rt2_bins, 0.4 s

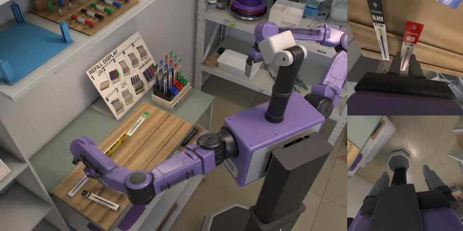R 383 -181 297, 0 0 -100, 0 -100 0, 94. L 274 615 64, -29 -22 -93, 61 -79 0, 24. Base. Camera -520 662 1265, 62 -28 -73, -43 -90 -1

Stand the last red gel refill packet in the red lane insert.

0 128 128 128 128 128 128 0 172 63 151 154 93 123 214 128 128 128
